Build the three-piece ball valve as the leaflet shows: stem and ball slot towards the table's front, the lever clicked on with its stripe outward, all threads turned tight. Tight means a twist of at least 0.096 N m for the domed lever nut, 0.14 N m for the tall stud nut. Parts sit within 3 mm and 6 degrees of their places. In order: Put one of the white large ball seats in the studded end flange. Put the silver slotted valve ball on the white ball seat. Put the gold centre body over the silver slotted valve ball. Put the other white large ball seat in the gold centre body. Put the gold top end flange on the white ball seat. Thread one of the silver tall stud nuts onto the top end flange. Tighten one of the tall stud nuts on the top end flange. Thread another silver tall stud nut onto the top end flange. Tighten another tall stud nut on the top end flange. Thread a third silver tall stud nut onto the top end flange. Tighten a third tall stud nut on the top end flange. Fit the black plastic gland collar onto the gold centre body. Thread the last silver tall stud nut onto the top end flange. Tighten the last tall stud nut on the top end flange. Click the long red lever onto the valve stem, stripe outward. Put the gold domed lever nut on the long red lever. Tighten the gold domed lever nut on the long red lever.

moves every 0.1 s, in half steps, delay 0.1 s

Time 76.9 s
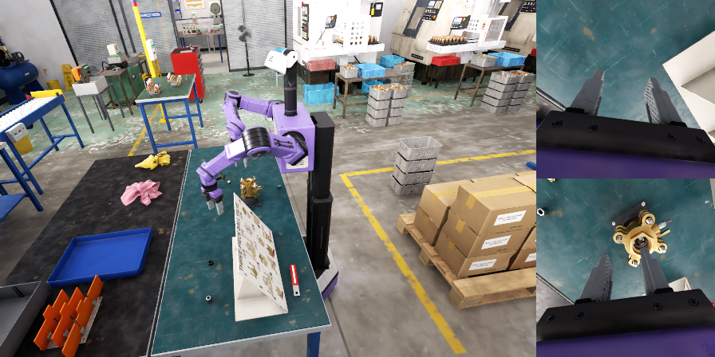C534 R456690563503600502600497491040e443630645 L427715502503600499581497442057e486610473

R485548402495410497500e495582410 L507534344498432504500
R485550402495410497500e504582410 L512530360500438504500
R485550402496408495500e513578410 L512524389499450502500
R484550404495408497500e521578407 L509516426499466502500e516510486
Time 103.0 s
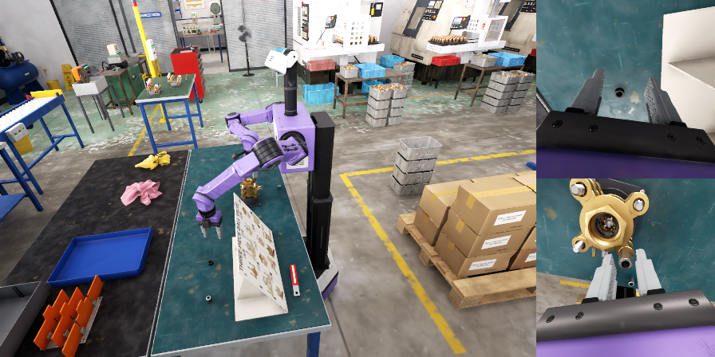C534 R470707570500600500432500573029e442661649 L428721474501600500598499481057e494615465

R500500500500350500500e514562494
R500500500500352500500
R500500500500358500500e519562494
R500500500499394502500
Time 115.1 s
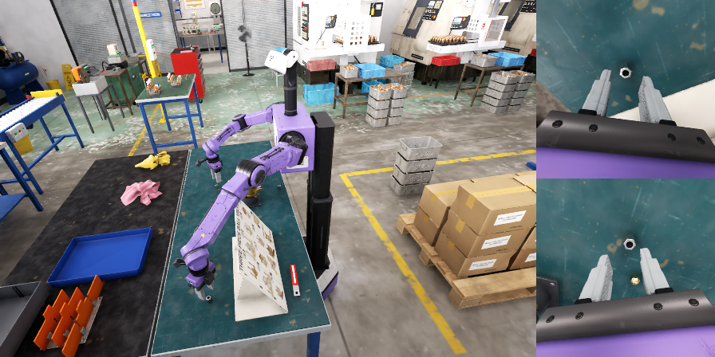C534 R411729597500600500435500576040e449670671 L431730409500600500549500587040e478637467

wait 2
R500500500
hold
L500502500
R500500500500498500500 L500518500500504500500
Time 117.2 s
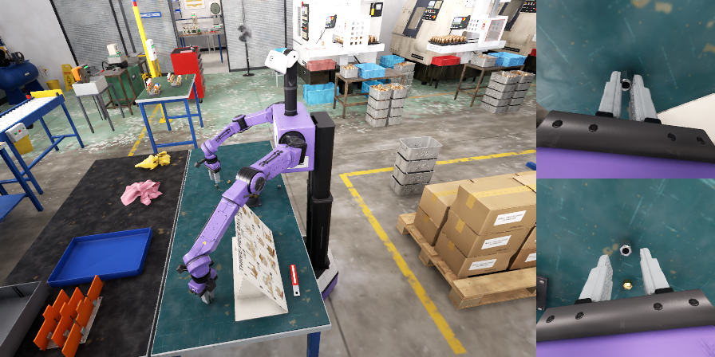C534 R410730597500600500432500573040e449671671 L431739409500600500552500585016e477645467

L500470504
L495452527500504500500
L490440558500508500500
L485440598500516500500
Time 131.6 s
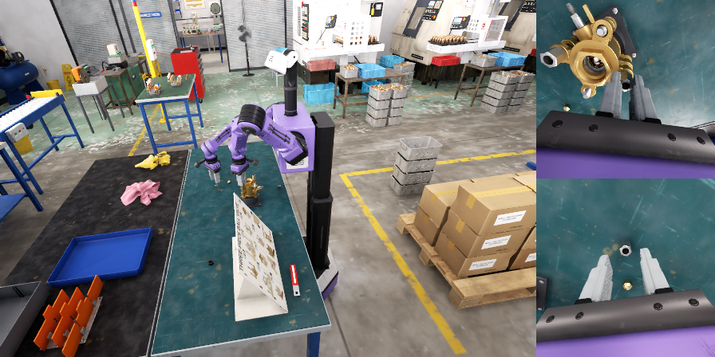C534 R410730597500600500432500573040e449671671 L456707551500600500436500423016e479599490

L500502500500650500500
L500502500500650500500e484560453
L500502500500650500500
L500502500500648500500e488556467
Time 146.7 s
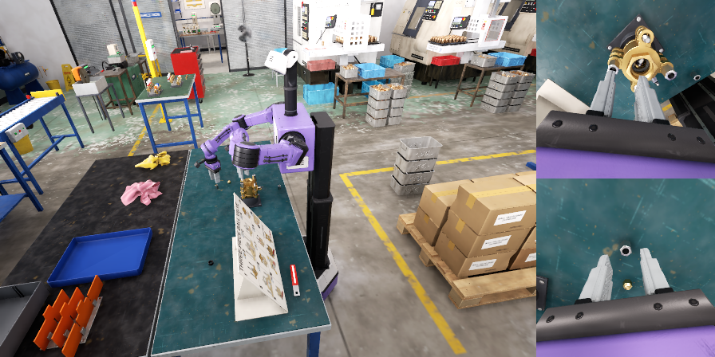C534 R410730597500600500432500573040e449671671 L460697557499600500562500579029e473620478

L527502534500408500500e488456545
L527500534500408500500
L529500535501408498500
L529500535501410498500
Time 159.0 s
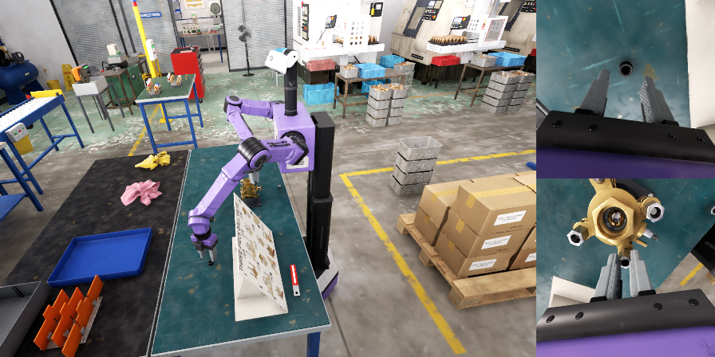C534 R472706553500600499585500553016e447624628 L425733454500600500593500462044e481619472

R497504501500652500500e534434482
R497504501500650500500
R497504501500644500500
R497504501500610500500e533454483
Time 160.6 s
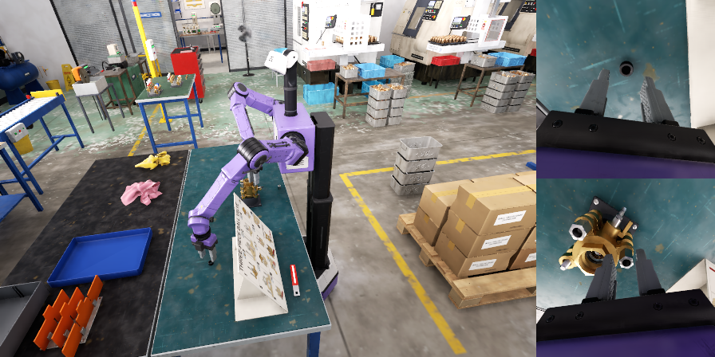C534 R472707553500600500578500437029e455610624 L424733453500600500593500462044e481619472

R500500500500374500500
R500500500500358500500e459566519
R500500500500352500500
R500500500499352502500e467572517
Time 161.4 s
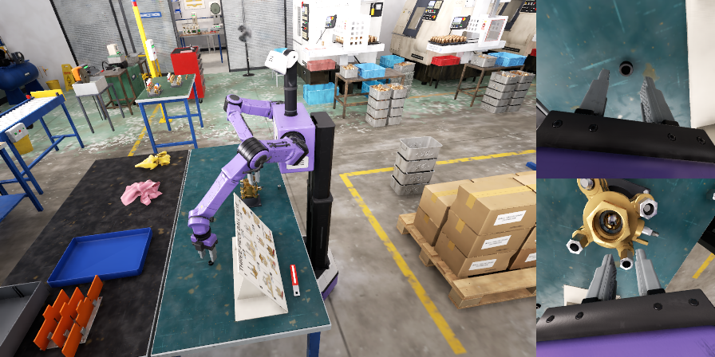C534 R472707553500600500569500573029e444631630 L424733453500600500593500462044e481619472

R500500500500352500500
R500500500499350502500e488566510
R500500500499350502500e491566509
R502502501499350502500
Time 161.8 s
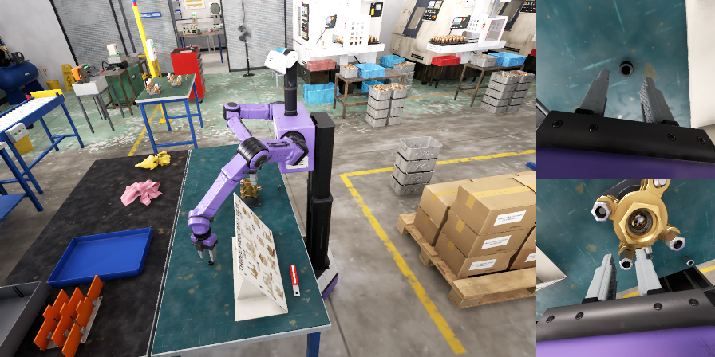C534 R472707553500600500492500600029e442641631 L424733453500600500593500462044e481619472

R501500503500352500500e497568505
R500500500500352500500
R500500500500352500500e503564499
R500502500499352502500
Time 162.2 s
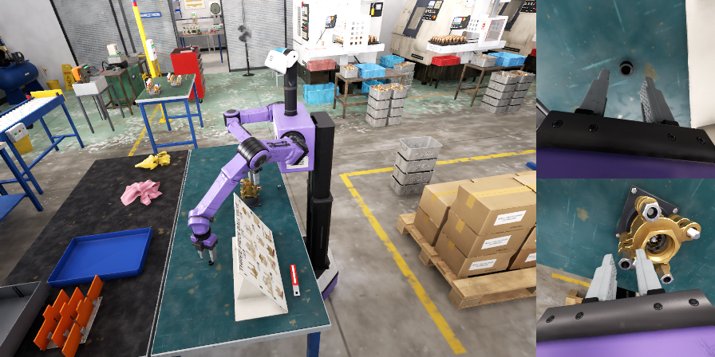C534 R472706553500600500421500562029e442651632 L424733453500600500593500462044e481618471

R502500501499352502500e507566499
R502500501500358500500
R502500501500392500500
R500500500500434500500
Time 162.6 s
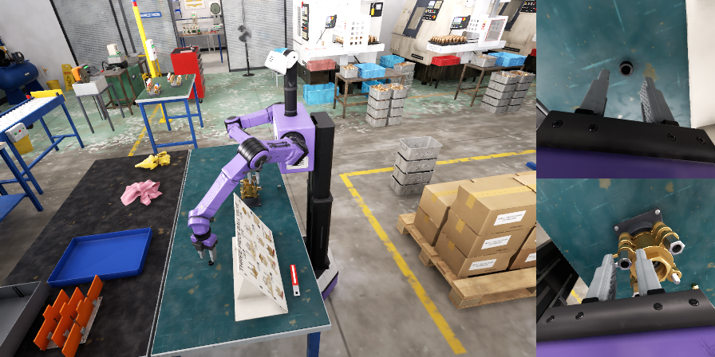C534 R472707553500600500401500485029e443661632 L424733453500600500593500462044e481619472

hold
R500500500500490500500
hold
R500500500500500500471
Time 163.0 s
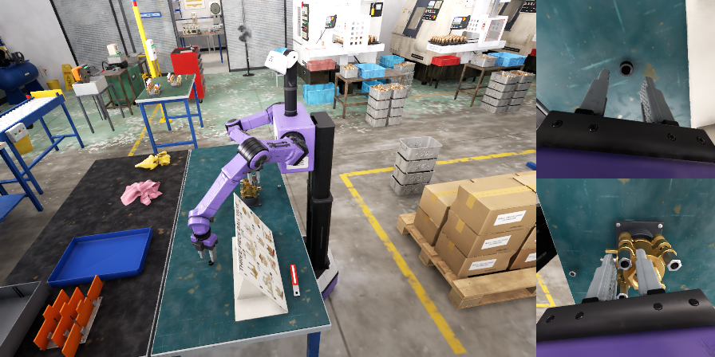C534 R472707553500600500406500466029e443662632 L424733453500600500593500462044e481619472

hold
hold
hold
R498500499500508500500
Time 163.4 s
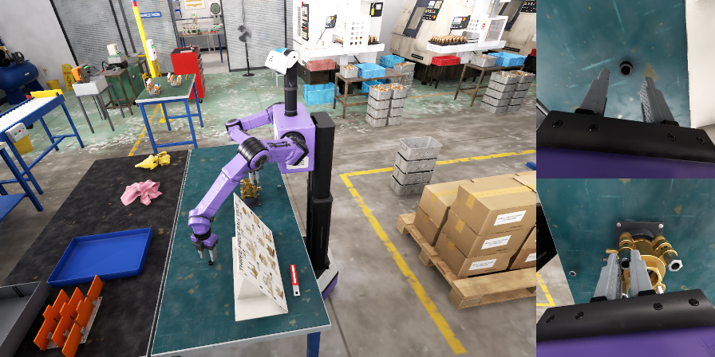C534 R472707553500600500406500466016e443662632 L425733454500600500593500462044e481619472

R498500499500546500500e497486501
R498500499500590500500
R498500499500626500500e493452501
R498500499500644500500
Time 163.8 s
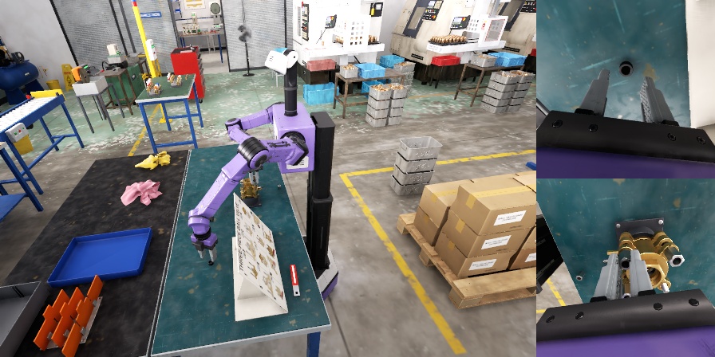C534 R472707553501600500400501493016e443658632 L425733454500600500593500462044e481619472

R498500499500648500500e495442502
R498500499500650500500
R498500499502650501500e499436497
R498500499502650501500
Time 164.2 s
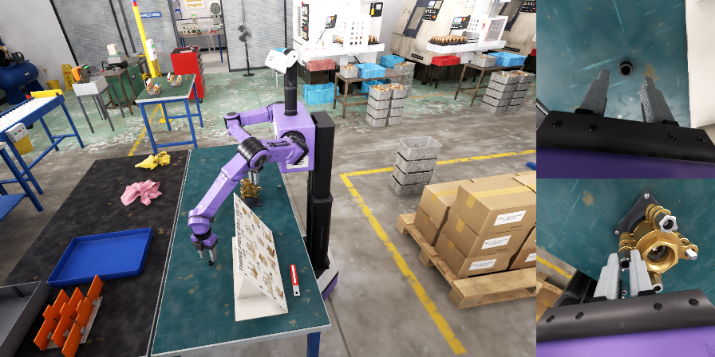C534 R472707553500600499427501568016e442648632 L424733454500600500593500462044e481618471

R498500499502650501500e504436497
R498500499500650500500
R498500499500650500500e509436496
R498500499500650500500e513438489
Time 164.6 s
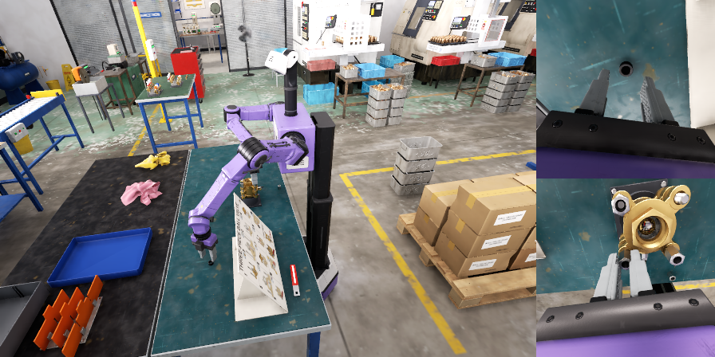C534 R472707553500600500501500600016e443637631 L425733454500600500593500462044e481619472

R498500499500650500500
R498500499500650500500e518432491
R498500499500650500500
R498500499500650500500e525434486
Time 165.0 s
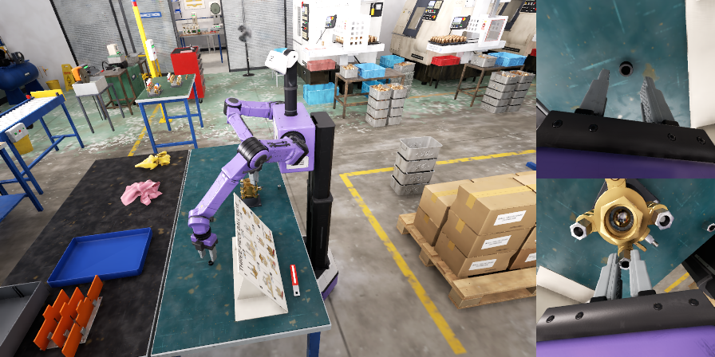C534 R472707553500600500575500567016e446627629 L425733454500600500593500462044e481619472

R498500499500650500500
R498500499500648500500e533436483
R498500499500648500500
R498500499500644500500e540438480
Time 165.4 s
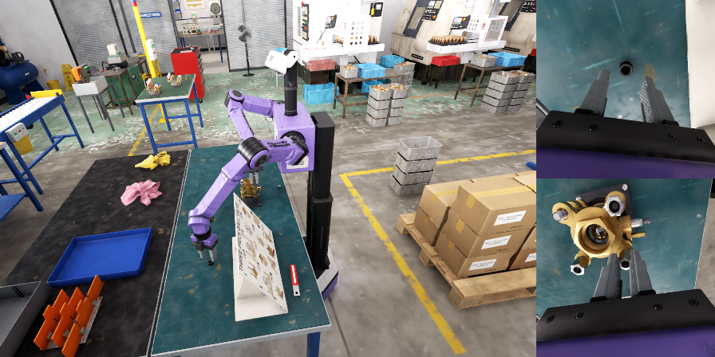C534 R472707553500600500600500490016e451616626 L425733454500600500593500462044e481619472

R498500499500618500500
R498500499500584500500
R498500499500548500500
hold
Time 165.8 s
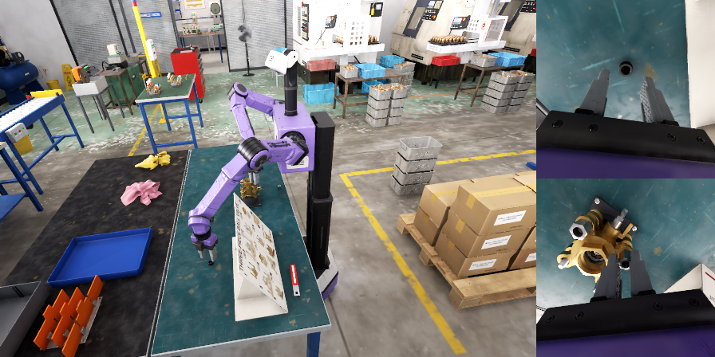C534 R472707553500600500575500434016e456609624 L425733454500600500593500462044e481619472

hold
hold
hold
R498500499500500500513
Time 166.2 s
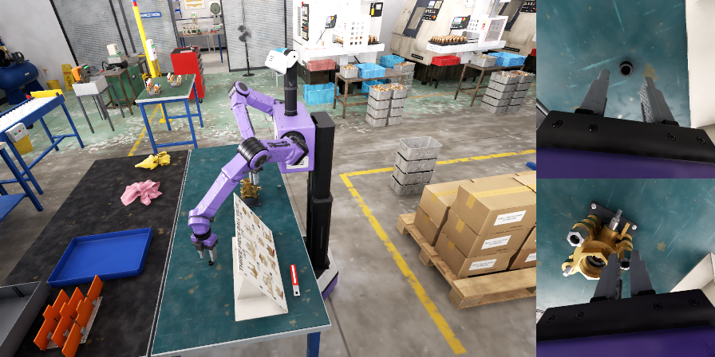C534 R472707553500600500570500429016e456609623 L425733454500600500593500462044e481619472

hold
hold
hold
R501500503500492500500
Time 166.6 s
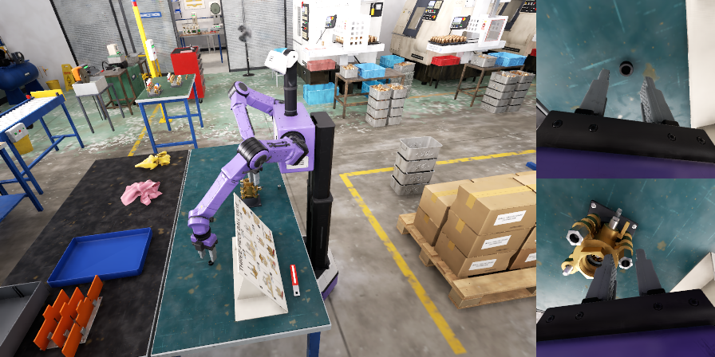C534 R472707553500600500570500429029e456609623 L424733453500600500593500462044e481619472

R501500503500452500500e481524510
R502500501500408500500
R500500500500372500500e458560521
R500500500500358500500
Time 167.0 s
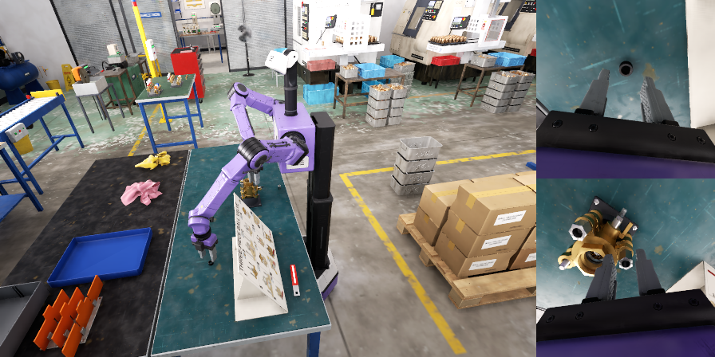C534 R472707553500600500588500452029e453613625 L425733453500600500593500462044e481619472

R500500500500354500500e459570522
R500500500500352500500
R500500500500352500500e468572517
R500500500500352500500
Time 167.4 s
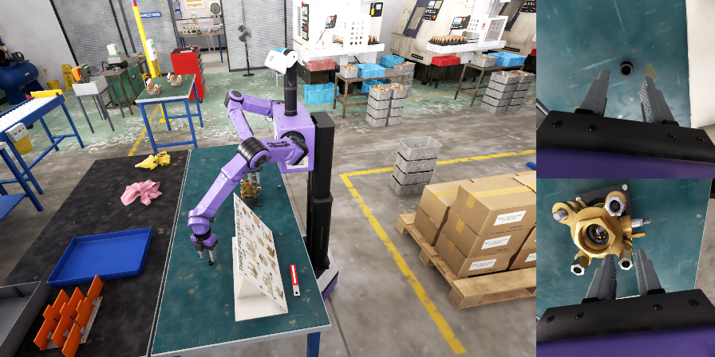C534 R472707553500600500595500531029e447624628 L424733453500600500593500462044e481618472

R500500500499352502500e477570513
R499500502499352502500
R499500502499350502500e485570512
R500500500500350500500
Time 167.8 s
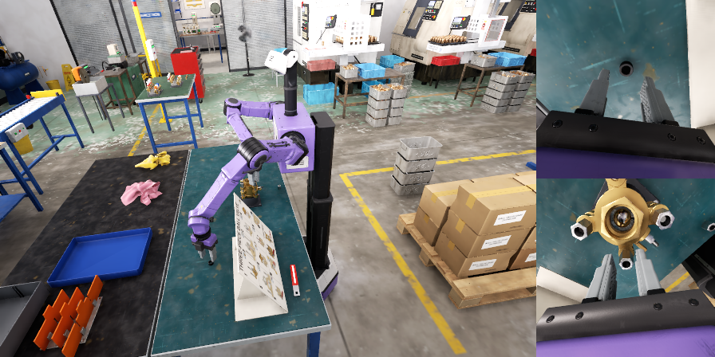C534 R472707553500600500542500591029e443635631 L424733453500600500593500462044e481619472

R500500500500352500500e491570504
R500500500500352500500
R500500500500352500500e496564503
R500502500499352502500e500564500
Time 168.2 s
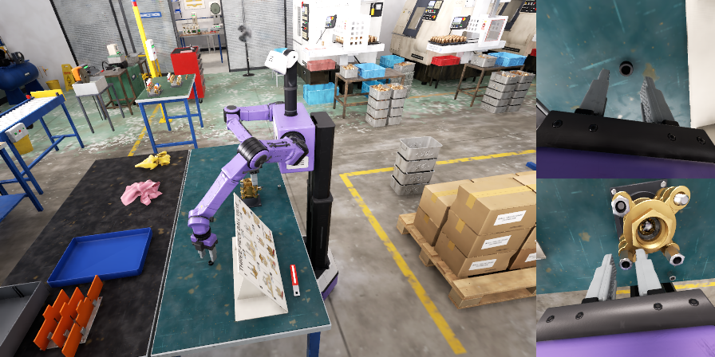C534 R472707553500600500461500592029e442646632 L424733453500600500593500462044e481618471

R502502501500352500500
R502500501500352500500e504564502
R502500501500350500500
R500500500500358500500e509564500
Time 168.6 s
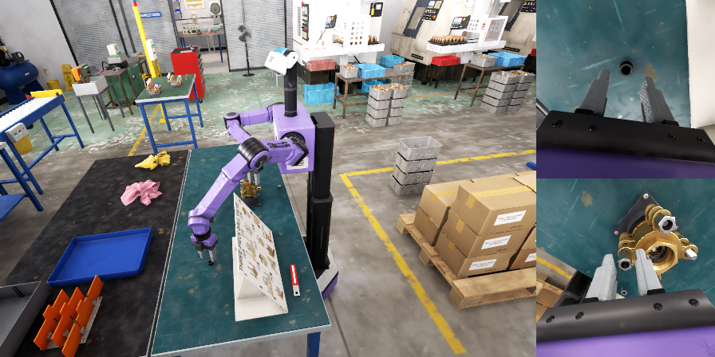C534 R472707553500600500406500533029e442656632 L424733453500600500593500462044e481619472

R500500500500392500500
R500500500500434500500
hold
hold
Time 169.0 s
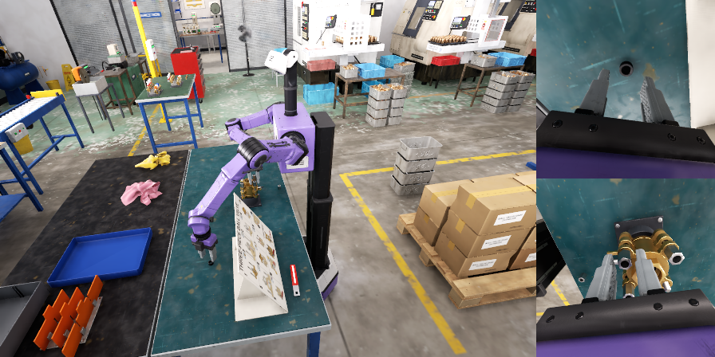C534 R472707553500600500403500476029e443662632 L424733453500600500593500462044e481618472

hold
R500500500500500500471
hold
hold
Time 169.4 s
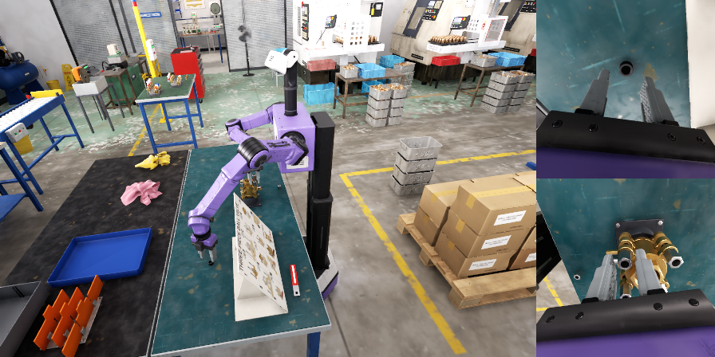C534 R472707553501600500403501474017e444662631 L424733453500600500593500462044e481619472

hold
R498500499499508502500
R498500499499546502500
R498500499499590502500e493466505
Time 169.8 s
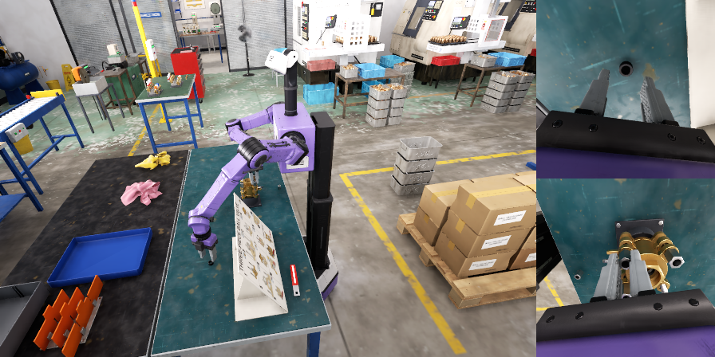C534 R472707553500600500403500476016e443661632 L424733454500600500593500462044e481619472

R498500499500626500500
R498500499500642500500e494444499
R498500499500648500500
R498500499500650500500e496440498
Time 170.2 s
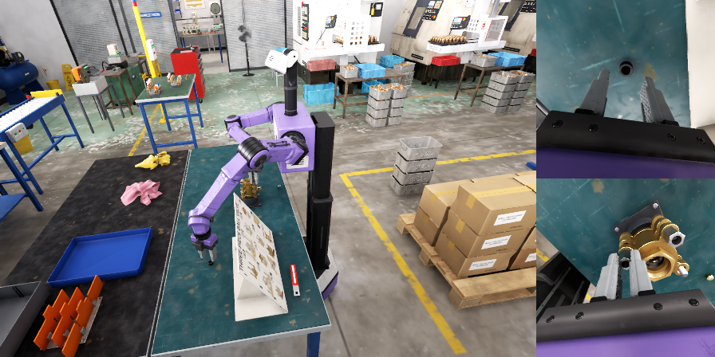C534 R472707553501600500409501541016e442652632 L424733454500600500593500462044e481619472

R498500499500650500500
R498500499502650501500e502438496
R498500499502648501500
R498500499502648501500e507434495
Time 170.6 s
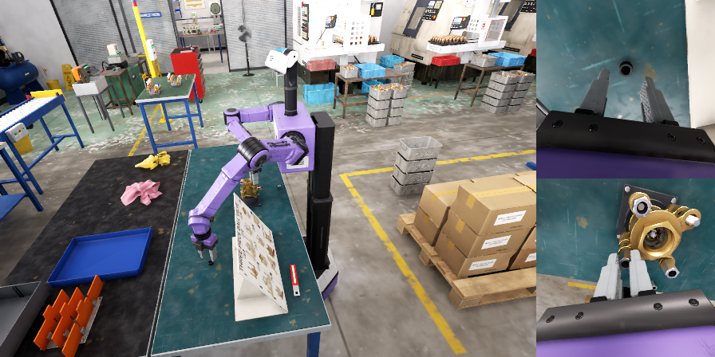C534 R472707553500600499469501595016e442642631 L425733454500600500593500462044e481619472

R498500499500650500500e511434492
R498500499500650500500
R498500499500650500500e517434489
R498500499500650500500
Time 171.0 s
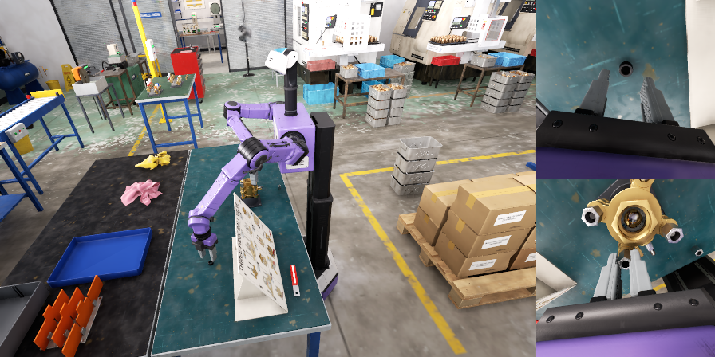C534 R472707553500600499549500587016e444631630 L425733454500600500593500462044e481619472

R498500499502650501500e523434485
R498500499502650501500
R498500499501648498500e530436482
R498500499500648500500e534434482
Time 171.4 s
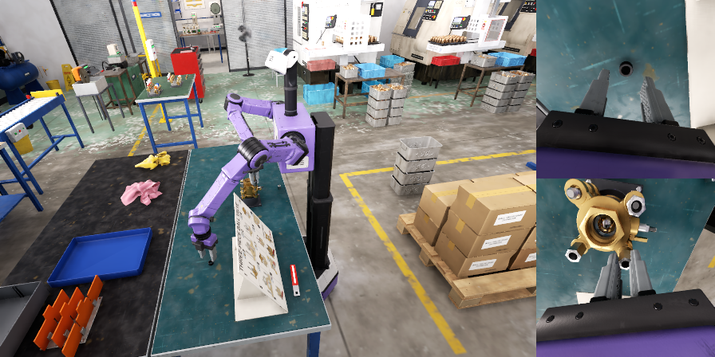C534 R472707553500600500597500522016e448621627 L425733454500600500593500462044e481619472

R498500499500644500500
R498500499500632500500e538444479
R498500499500594500500
hold
